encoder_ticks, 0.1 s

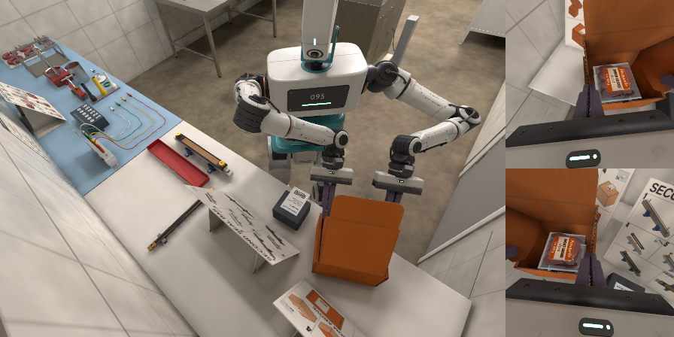R joints 115 -2 -117 111 -114 81 133, 476 5 191, 68 -14 -72, -25 -97 -5, 3. L joints 53 58 -56 129 -136 73 53, 518 190 190, 67 -19 -72, -23 -97 5, 3. Torso joints 387. Base. Camera 832 -162 975, -58 -9 -81, 0 99 -11
3356,2029,721,3311,756,2967,3557,3,2653,2705,1413,3516,498,2878,2655,3,387,0,0,2048

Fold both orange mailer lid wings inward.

3335,2011,692,3317,724,2954,3605,0,2612,2719,1402,3517,460,2843,2678,20,386,0,0,2048
